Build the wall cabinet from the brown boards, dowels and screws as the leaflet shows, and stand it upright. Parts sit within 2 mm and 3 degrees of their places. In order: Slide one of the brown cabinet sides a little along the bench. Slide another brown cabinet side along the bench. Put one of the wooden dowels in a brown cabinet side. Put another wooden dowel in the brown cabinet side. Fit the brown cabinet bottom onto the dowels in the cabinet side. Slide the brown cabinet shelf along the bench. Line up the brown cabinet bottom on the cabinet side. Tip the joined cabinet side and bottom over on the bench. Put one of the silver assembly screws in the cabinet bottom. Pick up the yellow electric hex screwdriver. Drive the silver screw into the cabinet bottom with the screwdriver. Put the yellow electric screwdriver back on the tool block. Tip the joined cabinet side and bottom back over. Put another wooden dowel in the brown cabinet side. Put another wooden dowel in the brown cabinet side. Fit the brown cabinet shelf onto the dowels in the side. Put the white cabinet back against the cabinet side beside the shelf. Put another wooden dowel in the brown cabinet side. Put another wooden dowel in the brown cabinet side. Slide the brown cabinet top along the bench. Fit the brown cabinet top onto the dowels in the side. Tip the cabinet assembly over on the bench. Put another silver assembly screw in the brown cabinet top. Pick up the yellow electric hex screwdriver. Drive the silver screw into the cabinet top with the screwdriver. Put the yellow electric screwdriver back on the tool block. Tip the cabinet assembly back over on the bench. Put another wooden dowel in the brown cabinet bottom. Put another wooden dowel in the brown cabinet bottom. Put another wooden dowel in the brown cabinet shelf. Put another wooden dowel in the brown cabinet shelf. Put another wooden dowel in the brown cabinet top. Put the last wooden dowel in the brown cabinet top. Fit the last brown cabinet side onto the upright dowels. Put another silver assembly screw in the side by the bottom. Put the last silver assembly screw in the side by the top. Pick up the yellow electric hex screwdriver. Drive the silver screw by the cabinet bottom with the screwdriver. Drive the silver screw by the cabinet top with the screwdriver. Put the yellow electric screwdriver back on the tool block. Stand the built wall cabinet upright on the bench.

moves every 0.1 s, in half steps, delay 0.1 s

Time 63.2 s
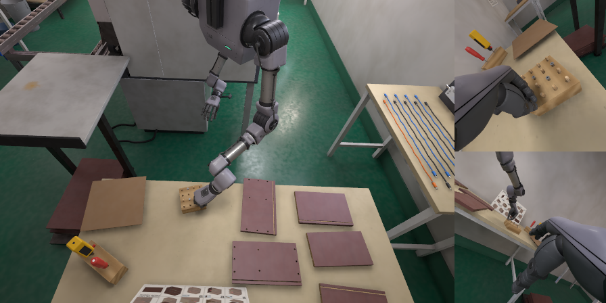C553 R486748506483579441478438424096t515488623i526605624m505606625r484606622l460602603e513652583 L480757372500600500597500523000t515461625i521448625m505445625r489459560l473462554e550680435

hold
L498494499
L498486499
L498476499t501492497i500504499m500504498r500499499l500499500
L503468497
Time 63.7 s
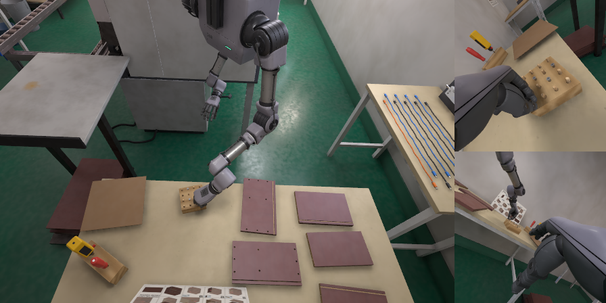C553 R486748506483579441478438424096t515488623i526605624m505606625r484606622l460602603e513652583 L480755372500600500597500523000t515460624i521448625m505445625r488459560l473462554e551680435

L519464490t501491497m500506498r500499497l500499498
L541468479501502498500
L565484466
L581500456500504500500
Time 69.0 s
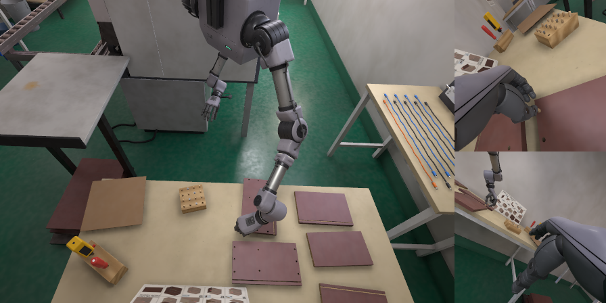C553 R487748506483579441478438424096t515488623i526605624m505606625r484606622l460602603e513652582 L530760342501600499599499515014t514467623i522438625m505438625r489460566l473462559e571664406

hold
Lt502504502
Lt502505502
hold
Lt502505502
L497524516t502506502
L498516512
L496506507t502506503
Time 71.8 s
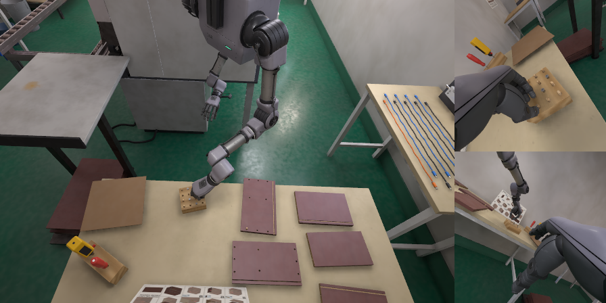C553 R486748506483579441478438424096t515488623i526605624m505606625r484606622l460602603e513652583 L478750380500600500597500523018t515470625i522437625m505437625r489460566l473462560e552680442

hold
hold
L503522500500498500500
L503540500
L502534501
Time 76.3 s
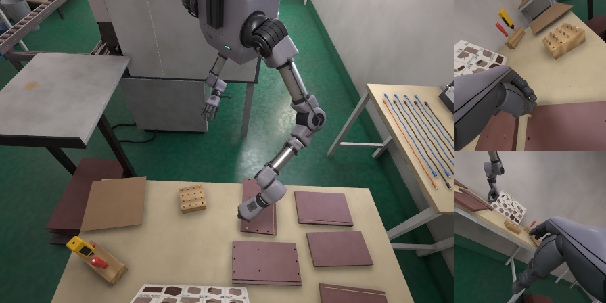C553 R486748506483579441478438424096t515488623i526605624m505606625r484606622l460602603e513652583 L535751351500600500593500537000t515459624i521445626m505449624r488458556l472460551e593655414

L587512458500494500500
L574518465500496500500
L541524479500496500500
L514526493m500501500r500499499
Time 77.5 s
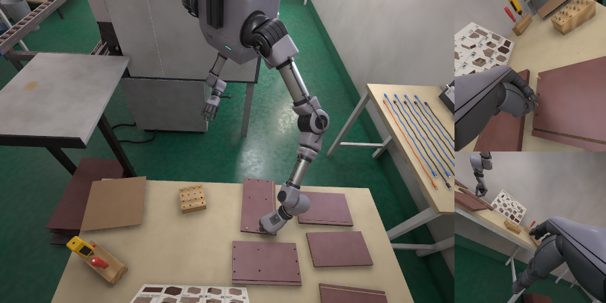C553 R486748506483579441478438424096t515488623i526605624m505606625r484606622l460602603e513652583 L556758342500600500591500541000t515459624i521445626m505449625r488457555l472460551e589654407

L522512492
L513514497
L503514500
L500510500i499509496m500501500
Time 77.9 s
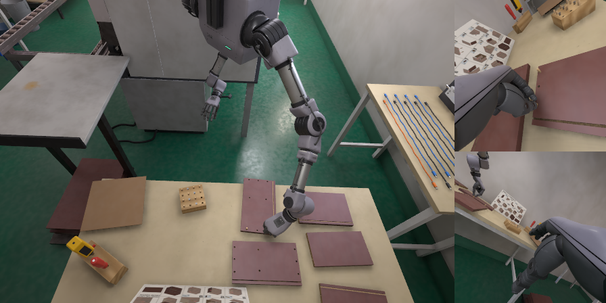C553 R486748506483579441478438424096t515488623i526605624m505606625r484606622l460602603e513652583 L558760341500600500591500541000t515459624i521445626m505449625r488457555l472460551e585655405

L501506498
Lt501491497i500505498m500502498
hold
hold
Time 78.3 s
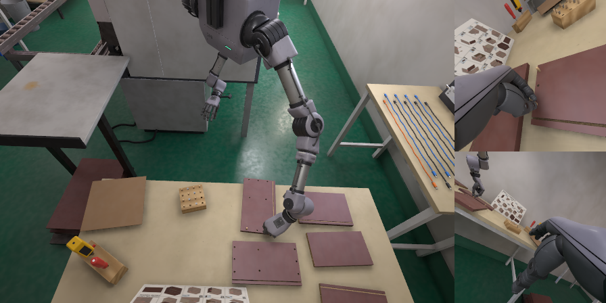C553 R486748506483579441478438424096t515488623i526605624m505606625r484606622l460602603e513652583 L559761340500600500591500541000t515458624i521444625m505449624r488457555l472460551e584655405

L500506500
L500510500t501494498i500505499m500502500
Lt500498499i500502499m500501500
Lt500501500i500500499m500499500
L500500500i500499500m500498500
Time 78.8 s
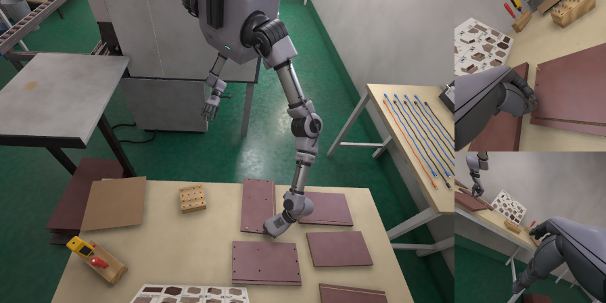C553 R486748506483579441478438424096t515488623i526605624m505606625r484606622l460602603e513652583 L559762340500600500591500541000t515459624i521444625m505451623r488457555l472460551e583656404

Lt500501500i500499500m500497501
L500498500i500499500m500497501
L499496502t500503500i500498500m500495501
L500486500t500507500i501494500m500489501r500501503l500501502
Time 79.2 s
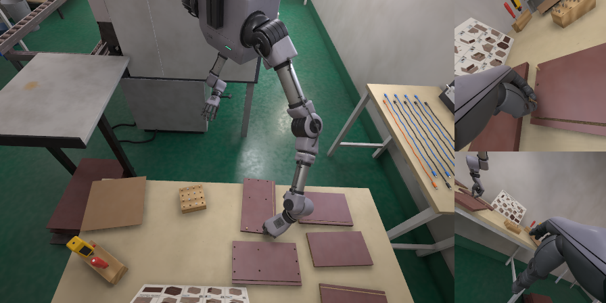C553 R486748506483579441478438424096t515488623i526605624m505606625r484606622l460602603e513652583 L559762340500600500591500541001t515461624i521441626m505448624r488457555l472460551e584656405

L500480500t500507500m500487501r500503506l500501504
L490480494i500497500m500490501r500502507l500501504
L481486489t500503500i500501500m500498501r500501506l500501505
L479498488i500501500r500500504l500501504
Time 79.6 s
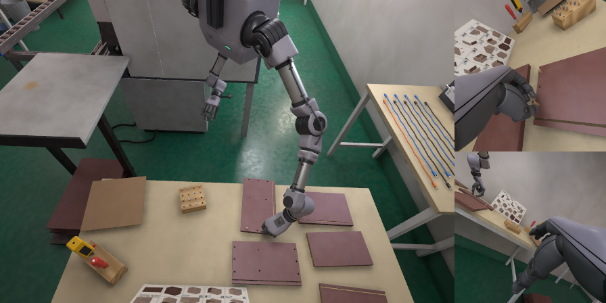C553 R486748506483579441478439424096t515488623i526605624m505606625r484606622l460602603e513652583 L557758340500600500591500541017t515468624i522436626m505435625r489459562l473461555e587654405

L485506493r500500503l500501503
L492510501m500501500l500500502
L498512506m500501500l500500501
L498518509
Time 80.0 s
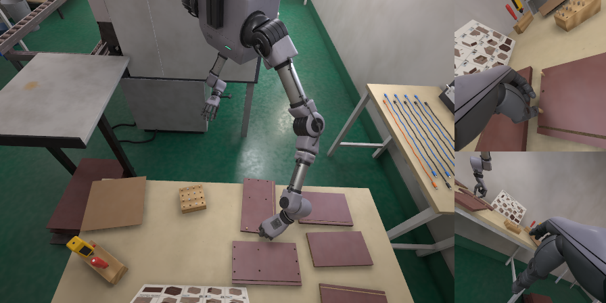C553 R486748506483579441478438424096t515488623i526605624m505606625r484606622l460602603e513652583 L555759338500600500591500541017t515469624i522437626m505437625r489459566l473462559e584655405

L498520509t501500501
L497520510500500500500
L495520512
L498510506t501496500
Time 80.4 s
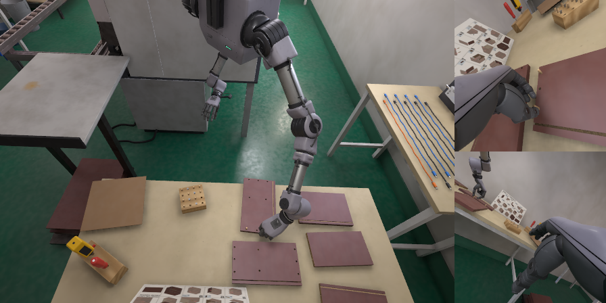C553 R486748507483579441478439424096t515488623i526605624m505606625r484606622l460602603e513652583 L555762340500600500591499541019t515471625i522437626m505438625r489459566l473462559e582657405

L500506503
hold
Lt500498499
hold
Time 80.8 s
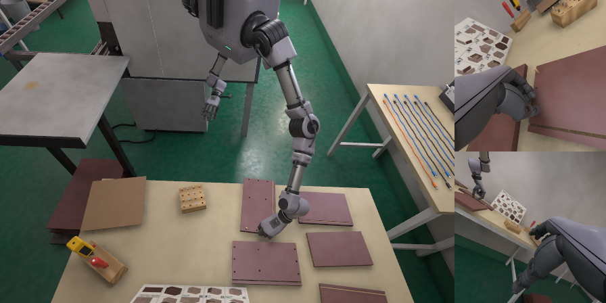C553 R486748506483579441478439424096t515488623i526605624m505606625r484606622l460602603e513652583 L555763341500600500591500541016t516468625i522437626m505438625r489459566l473462559e581658405

hold
hold
L501490498t499500500
L501480498
L501474498
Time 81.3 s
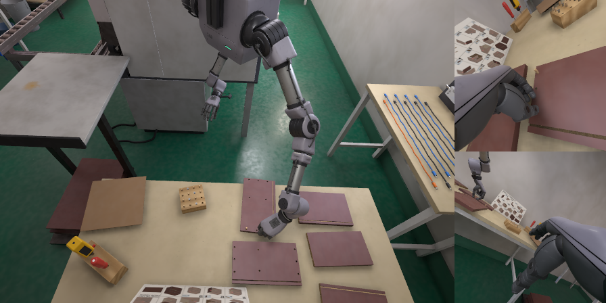C553 R486748506483579441478439424096t515488623i526605624m505606625r484606622l460602603e513652583 L555762341500600500591500541015t516468624i522437626m505438625r489459566l473462559e584657406

L503474500
L513476500t500501500
L523478498
L518484497
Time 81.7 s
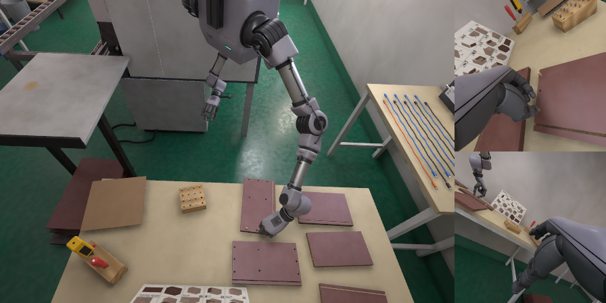C553 R486748506483579441478438424096t515488623i526605624m505606625r484606622l460602603e513652583 L557757341501600500591500541016t515468624i522437626m505438625r489459566l473462559e590652406

hold
hold
hold
hold
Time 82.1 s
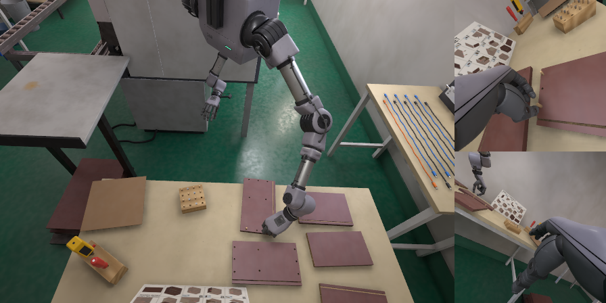C553 R486748506483579441478438424096t515488623i526605624m505606625r484606622l460602603e513652583 L558755340500600500591500541016t515469624i522437626m505438625r489459566l473462559e591651406

hold
hold
L493506496
L484514491
L478518489
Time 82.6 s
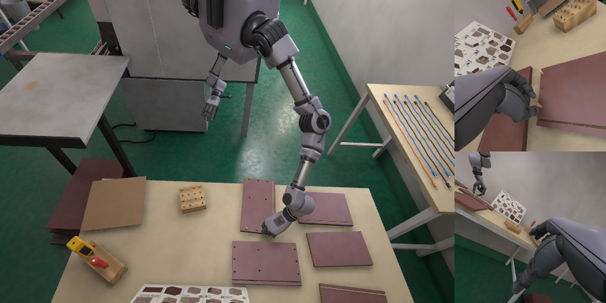C553 R486748506483579441478438424096t515488623i526605624m505606625r484606622l460602603e513652583 L557757339500600500591500541016t515469624i522437626m505438625r489459566l473462559e588653405

L482518490
L490516497
L497514503
L499516510
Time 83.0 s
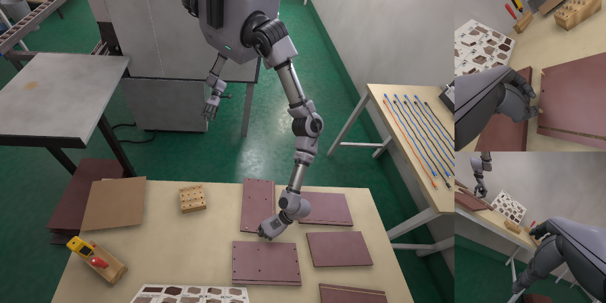C553 R487748506483579441478438424096t515488623i526605624m505606625r484606622l460602603e513651583 L554759338501600500591499541016t516469624i522437626m505438625r489459566l473462559e583656405

L498520512
L498522514
L497524516500500503500t499501501
L497524516
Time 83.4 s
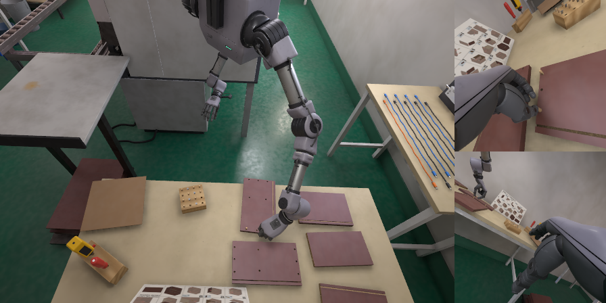C553 R487748506483579441478438424096t515488623i526605624m505606625r484606622l460602603e513652582 L555760339501600500591499541014t515467623i522437626m505438625r489459566l473462559e583657405

L496524517
Lt500504502
hold
Lt501505502
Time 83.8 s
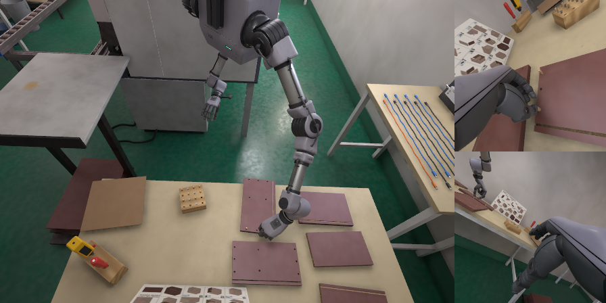C553 R487748506483579441478438424096t515488623i526605624m505606625r484606622l460602603e513652582 L555760339501600500591499541013t515466623i522437626m505438625r489459566l473462559e583657405

Lt501506503
hold
Lt501507503
L494524516
L495518512t500508502
L495508506
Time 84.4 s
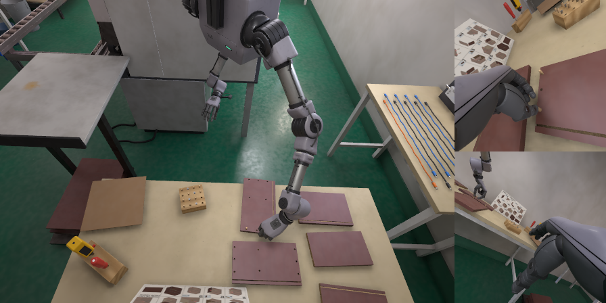C553 R487748506483579441478438424096t515488623i526605624m505606625r484606622l460602603e513652582 L555760338501600500591499541015t515467624i522437626m505438625r489459566l473462559e583657405

L496488502
L496468499t500507501
L483446501499498502500t500501500
L463434510500496500500t500496499
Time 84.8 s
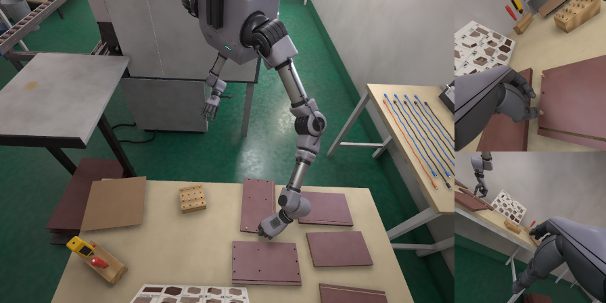C553 R486748506483579441478439424096t515488623i526605624m505606625r484606622l460602603e513652583 L553754338500600500591500541022t515474626i522437626m505438625r489459566l473462559e589652406

L441432524500494500500t500495499
L426432529502494501500t500496499
L420434530500494503500
L419434528499492502500
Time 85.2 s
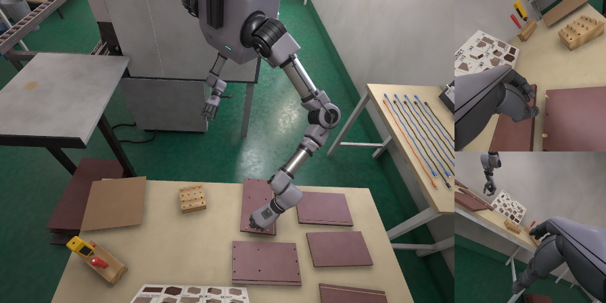C553 R486748506483579441478438424096t515488623i526605624m505606625r484606622l460602603e513651583 L539739344500600500589499545017t515469625i522437626m505438625r489459566l473462559e599646409

L420434530500492500500
L422436528502492501500
L422436528502492501500
L422436528502492501500
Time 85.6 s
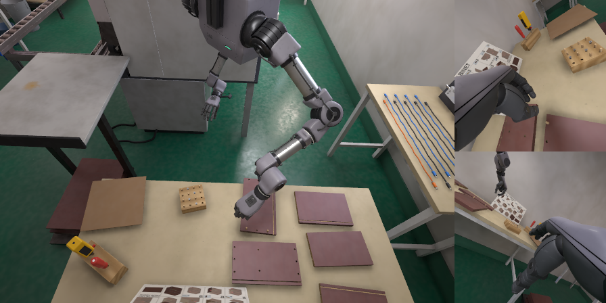C553 R486748506483579441478438424096t515488623i526605624m505606625r484606622l460602603e513651583 L522725350500600501587499550017t515469625i522437626m505438625r489459566l473462559e600646411

L423436529500492500500
L423436527500492500500
L422436528502492501500
L420434530502492501500
